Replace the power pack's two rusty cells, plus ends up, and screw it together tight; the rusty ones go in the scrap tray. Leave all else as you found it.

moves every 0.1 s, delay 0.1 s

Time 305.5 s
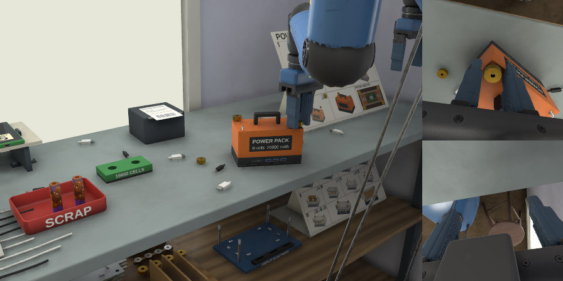C521 R635561546500600500579500561094e631527470 L550582484500600500437500423030e546527405

L500500500500442500500
L500500500500442500500
L500500500500442500500
L500499499500442500500
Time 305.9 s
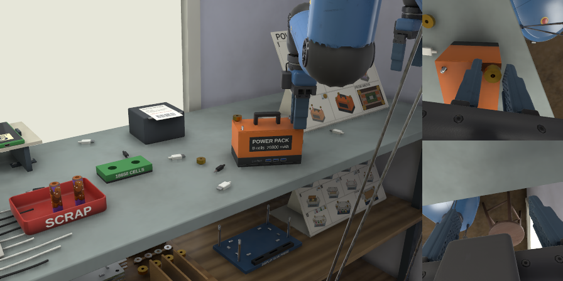C521 R635561546500600500579500561094e631527470 L550582484500600500521500402030e546527405

L500499499500442500500
L500500500500442500500
L500500500500446501500
L500500500500466501500
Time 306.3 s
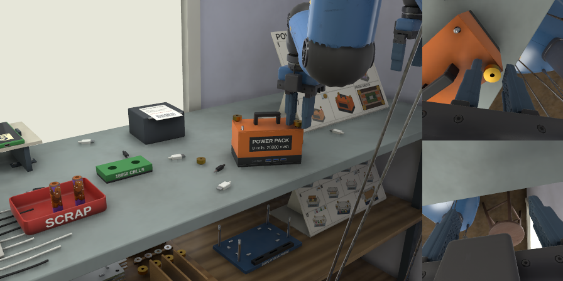C521 R635561546500600500579500561094e631527470 L550582484500600500589499455030e546527405

hold
hold
hold
L500499500500500500482
hold
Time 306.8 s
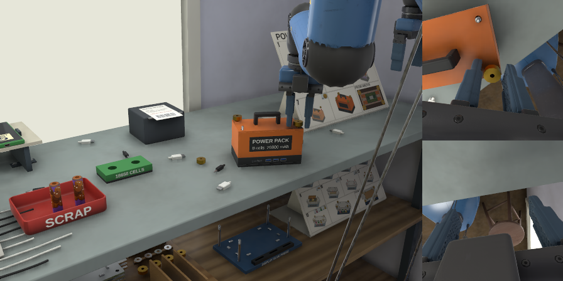C521 R635561546500600500579500561094e631527470 L550582484500600500596500473030e546527405

L500500500
hold
hold
hold
L500500499500513500500
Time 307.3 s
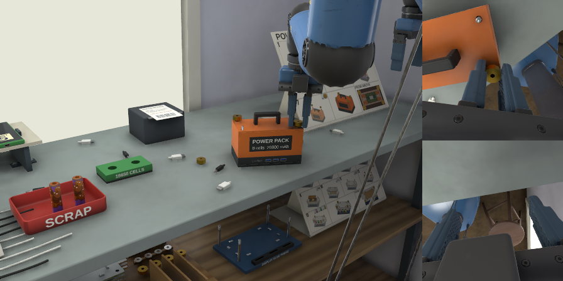C521 R635561546500600500579500561094e631527470 L550582484500600500596500473020e546527405

L500500499500537499500
L500500500500553499500
L500500500500558500500
L500500500500558500500
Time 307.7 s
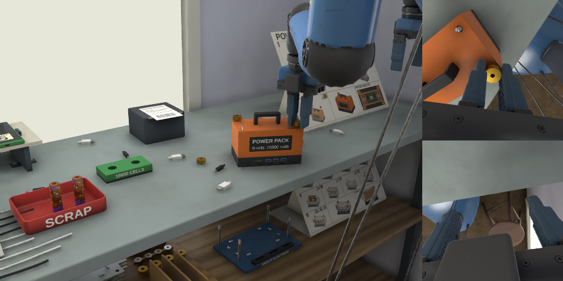C521 R635561546500600500579500561094e631527470 L550582484500600500564500423020e546527405

L500500500500558500500
L500500500500558500500
L500500500500558500500
L500500500500558500500
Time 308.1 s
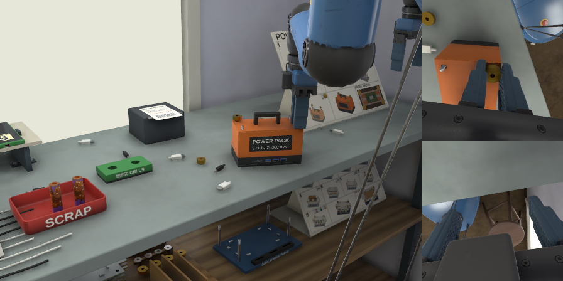C521 R635561546500600500579500561094e631527470 L550582484500600500480500402020e546527404

L500500500500558500500
L500500500500558500500
L500500500499558500500
L500500500499558500500
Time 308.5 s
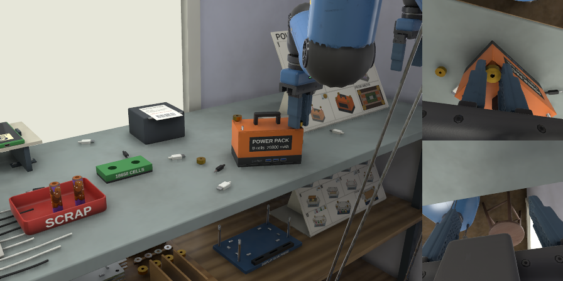C521 R635561546500600500579500561094e631527470 L550582484500600500411500454020e546527404

L500500500500558499500
L500500500500559499500
L500500500500559500500
L500500500500558500500
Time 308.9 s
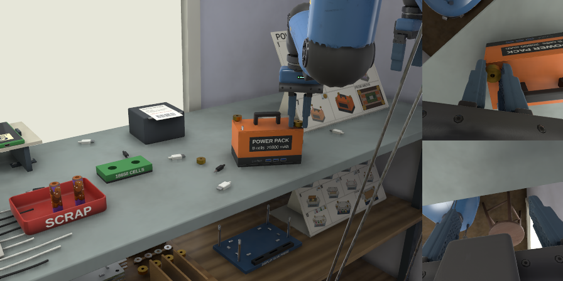C521 R635561546500600500579500561094e631527470 L550582484500600500409500541020e546527405

L500500500500558500500
L500500500500558500500
L500500500500558500500
L500500500500558500500
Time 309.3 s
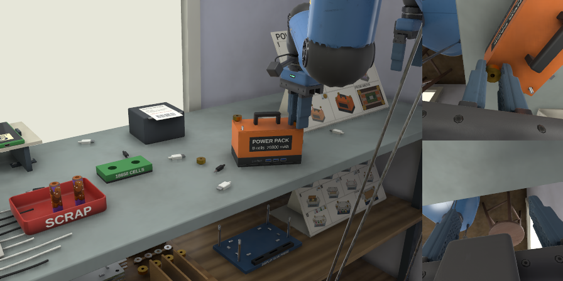C521 R635561546500600500579500561094e631527470 L550582484500600500475500597020e546527405

L500500500500558500500
L501500500500558500500
L501500500500559499500
L500500500500559499500
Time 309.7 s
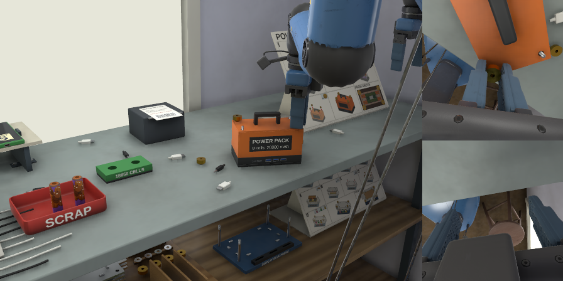C521 R635561546500600500579500561094e631527470 L550582484500600500560500580020e546527405

L500500500500558500500
L500500500500544500500
L500500500500521500500
hold
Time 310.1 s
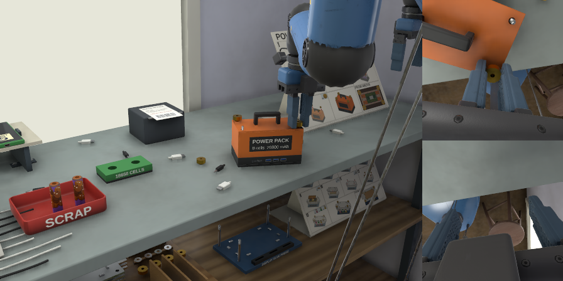C521 R635561546500600500579500561094e631527470 L550582484500600500598500519020e546527405

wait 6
L500501500500500500510
hold
hold
hold
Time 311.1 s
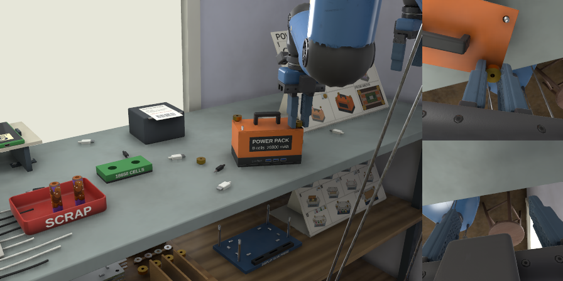C521 R635561546500600500579500561094e631527470 L550583484500600500598500518028e546527405

hold
hold
L500499499500487500500
L500499499500463500500
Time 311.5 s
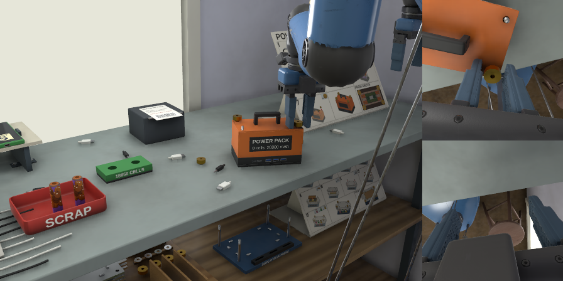C521 R635561546500600500579500561094e631527470 L550583484500600500597500526030e546527405

L500500500500447500500
L500500500500442500500
L500500500500442500500
L500500500500442500500
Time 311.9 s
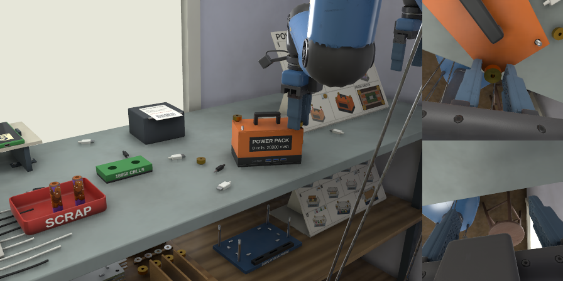C521 R635561546500600500579500561094e631527470 L550583484500600500544500590030e546527404

L500499500500442501500
L500499500500442501500
L500500500500442500500
L500500500500441500500
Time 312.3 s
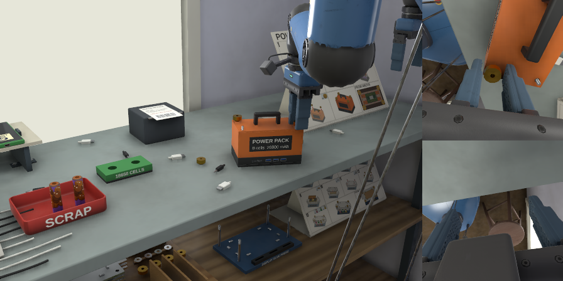C521 R635561546500600500579500561094e631527470 L550583484500600500458500591030e546527404

L500500500500442500500
L500500500500442500500
L500500500500442500500
L500500500500442500500
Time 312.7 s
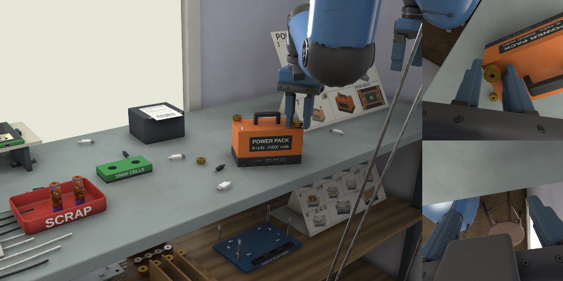C521 R635561546500600500579500561094e631527470 L550583484500600500403500523030e546527405

L500499500500442500500
L500499500500442500500
L500500500500442500500
L500500499500442500500
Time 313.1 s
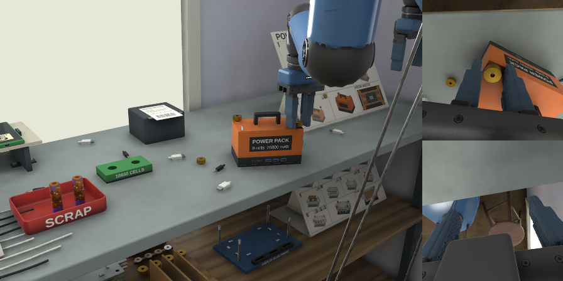C521 R635561546500600500579500561094e631527470 L550583484500600500421500439030e546527405

L500500499500442500500
L500500500500442500500
L500500500500442500500
L501499500500442500500
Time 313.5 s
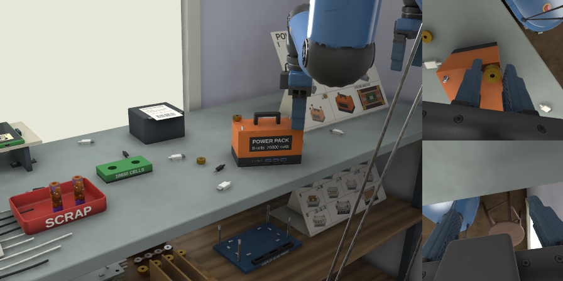C521 R635561546500600500579500561094e631527470 L550583484500600500498500400030e546527404

L501499500500441500500
L500500500500442501500
L500500500500442501500
L500500500500442500500
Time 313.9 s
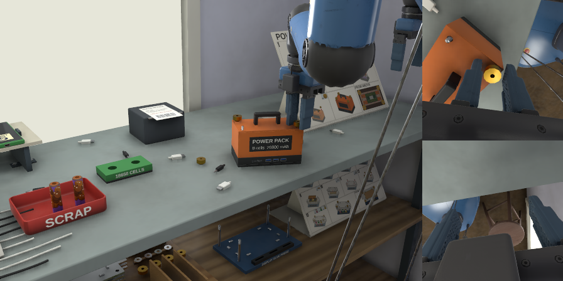C521 R635561546500600500579500561094e631527470 L550583484500600500578500437030e546527405

L500500500500456500500
L500500500500479500500
hold
hold
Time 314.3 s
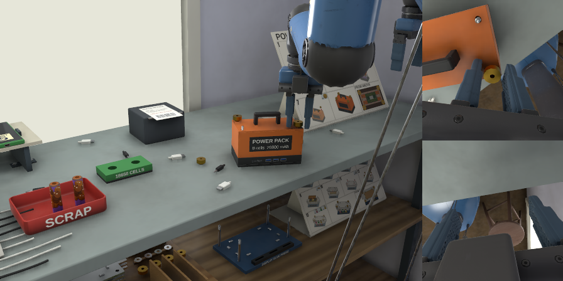C521 R635561546500600500579500561094e631527470 L550583484500600500596500473030e546527405

L500499499500500500482
hold
L500500500
hold
hold
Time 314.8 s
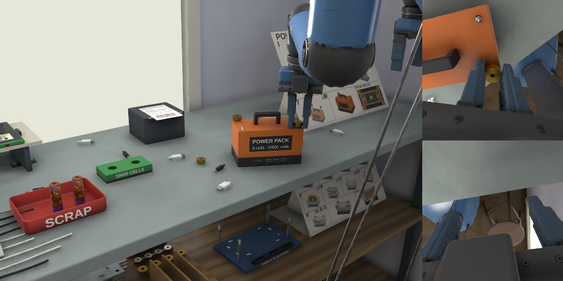C521 R635561546500600500579500561094e631527470 L550583484500600500596500473021e546527405

hold
L500500500500504500500
L500500500500525500500
L500500500500547500500
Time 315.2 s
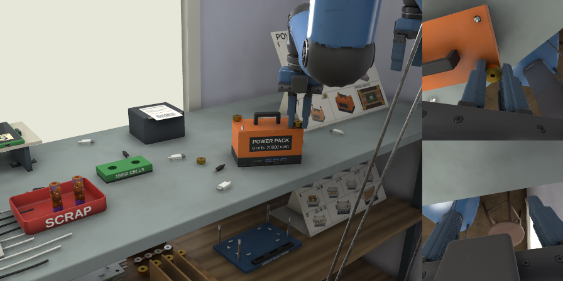C521 R635561546500600500579500561094e631527470 L550583484500600500590500457021e546527404

L500500499500556500500
L500500499500558499500
L500500499500559499500
L500500499500558500500
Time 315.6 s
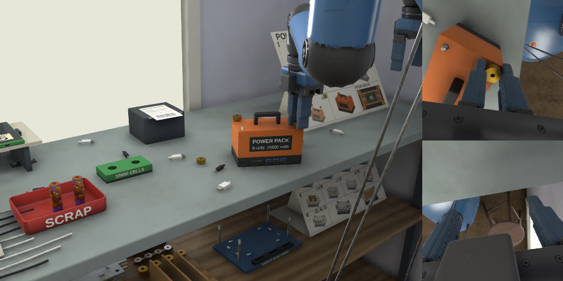C521 R635561547500600500579500561094e631527470 L550583484500600500524500403021e546527404

L500500499500558500500
L500500499500558500500
L500500499500558500500
L500500499500558500500
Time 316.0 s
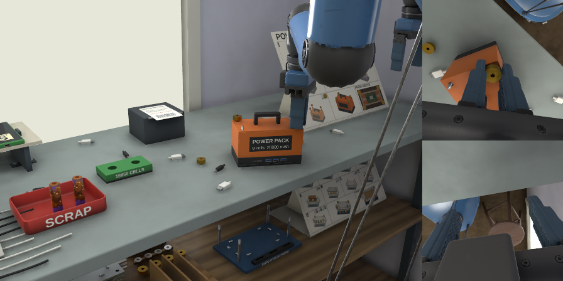C521 R635561547500600500579500561094e631527470 L550583484500600500440500420021e546527404

L500500499500559500500
L500500499500559500500
L500500499500558500500
L500500499500558500500
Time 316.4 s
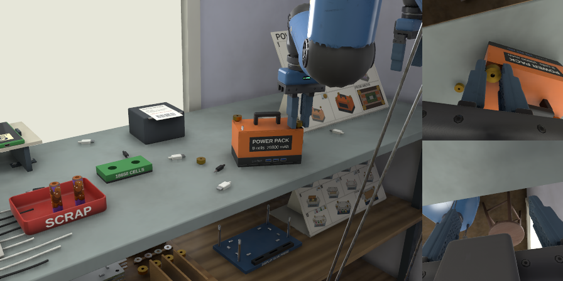C521 R635561547500600500579500561094e631527470 L550583484500600500400500498021e546527404

L500500499499558500500
L500500499499558500500
L500500499500558500500
L500500499500558500500
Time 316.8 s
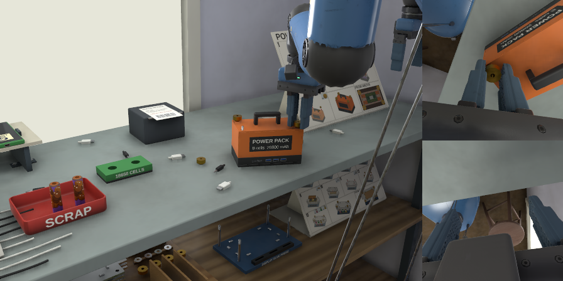C521 R635561546500600500579500561094e631527470 L550583484500600500435500576021e546527404

L500500499500558500500
L500500499500559500500
L500500499500559500500
L500500499500558500500
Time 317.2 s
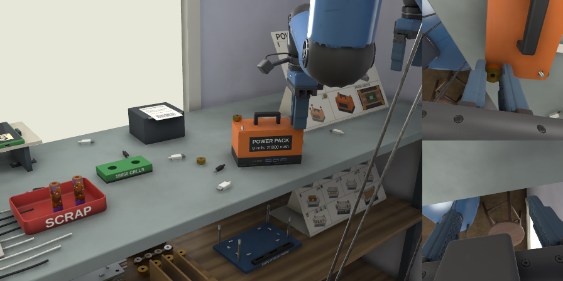C521 R635561546500600500579500561094e631527470 L550583484500600500520500598021e546527404

L500500499500558500500
L500500499499558500500
L500500500499558500500
L500500500500554500500
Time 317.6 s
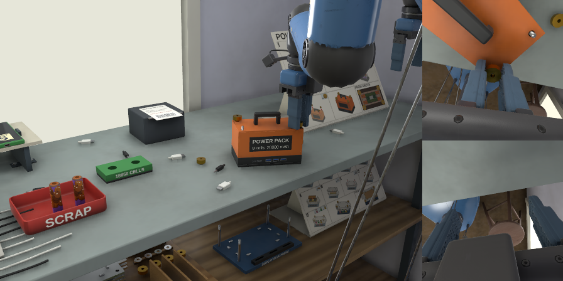C521 R635561546500600500579500561094e631527470 L550583484500600500589500546021e546527404

L500500500500533500500
L500500500500511500500
hold
hold
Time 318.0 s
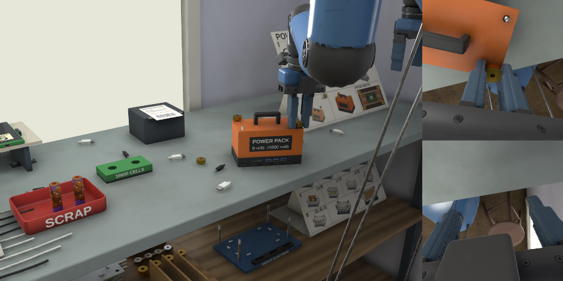C521 R635561546500600500579500561094e631527470 L550583484500600500598500518021e546527404

L500500500500500500510
hold
hold
hold
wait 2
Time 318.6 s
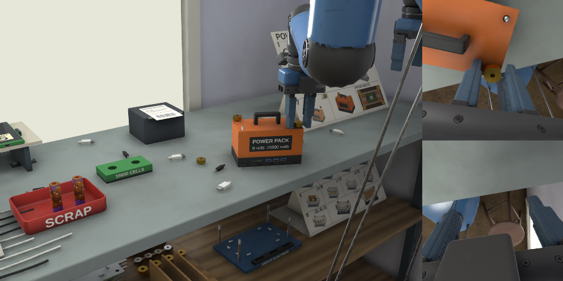C521 R635561546500600500579500561094e631527470 L550583484500600500598500518031e546527404

L500500500500487500500
L500499500500464500500
L500499499500449500500
L500499499500445500500
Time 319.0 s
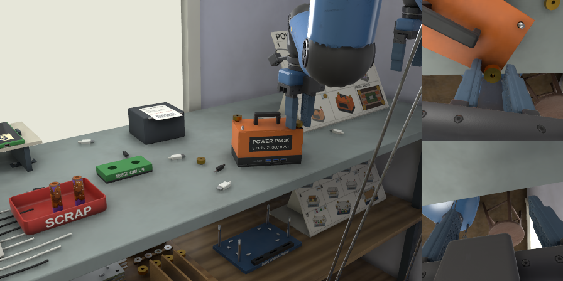C521 R635561546500600500579500561094e631527470 L550583484500600500580500561031e546527404

L500500500500444500500
L500500500500443500500
L500499500500443500500
L500499500500444500500
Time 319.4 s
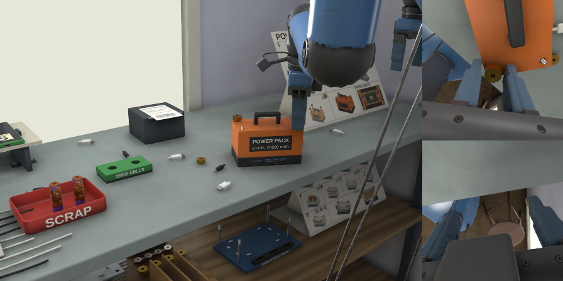C521 R635561546500600500579500561094e631527470 L550583484500600500505500600031e546527404

L500499500500444500500
L500499500500444500500
L500500500500444500500
L500500500500444500500
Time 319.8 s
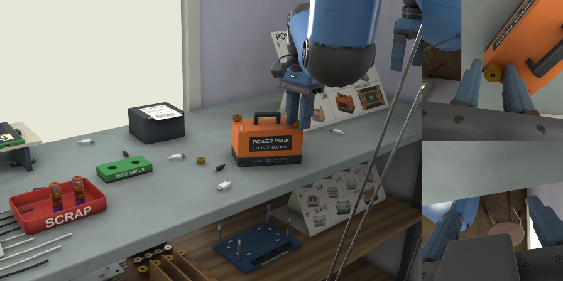C521 R635561546500600500579500561094e631527470 L550582484500600500427500568031e546527404

L500499500500444500500
L500499500500444500500
L500499499499444500500
L500500499499443500500
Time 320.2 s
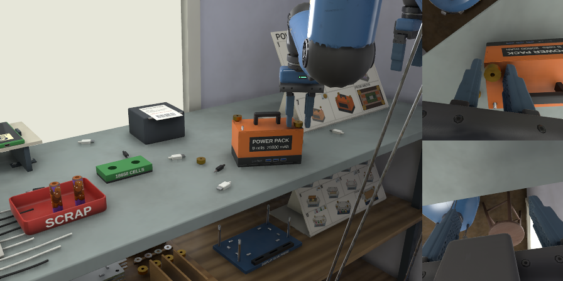C521 R635561546500600500579500561094e631527470 L550582484500600500401500489031e546527404

L500500500500456500500
L500499500500480500500
L500499500500495500500
L500500500
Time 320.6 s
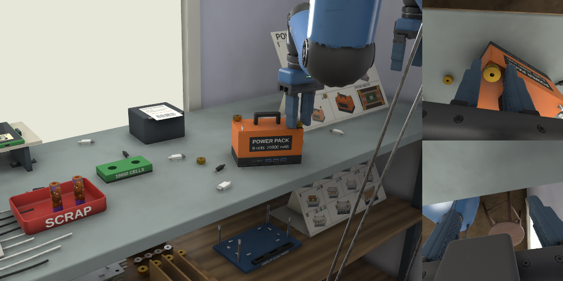C521 R635561546500600500579500561094e631527470 L550582484500600500413500451031e546527404

hold
L500500500500501500481
hold
hold
hold
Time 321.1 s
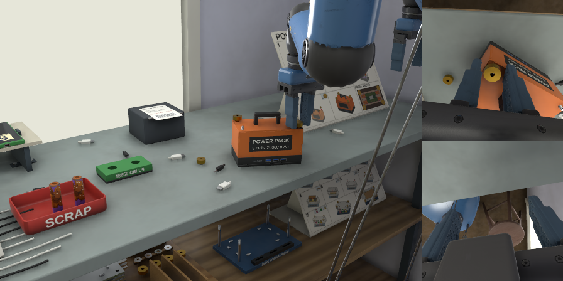C521 R635561546500600500579500561094e631527470 L550582484500600500413500451031e546527405

hold
hold
hold
hold
L500500500500513500500
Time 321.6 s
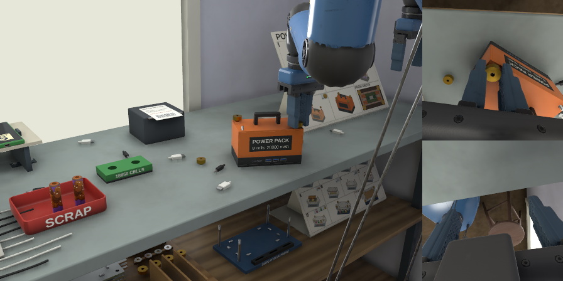C521 R635561546500600500579500561094e631527470 L550582484500600500413500451020e546527405

L500500500500536500500
L500501500500551500500
L500501500500555500500
L500502500500556500500
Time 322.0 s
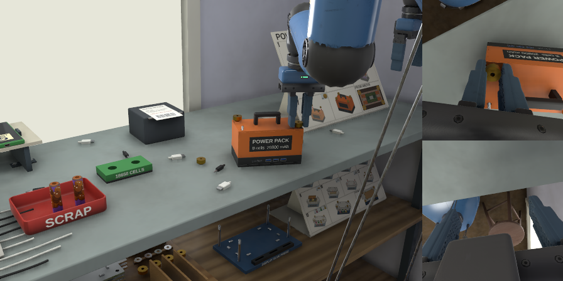C521 R635561546500600500579500561094e631527470 L550582484500600500402500517020e546527405

L500502500500557500500
L500503500500557500500
L500503500500556500500
L500503500500556499500
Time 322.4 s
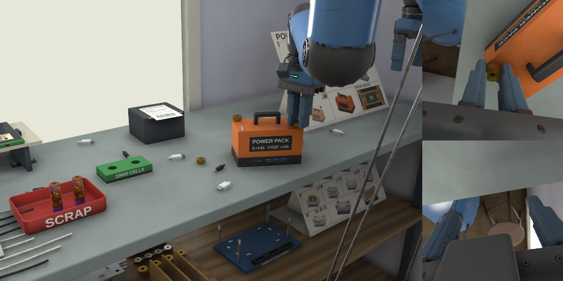C521 R635561546500600500579500561094e631527470 L550582484500600500450500586020e546527405

L500503500500557499500
L500503500500556500500
L500503500500557500500
L500502500500558500500
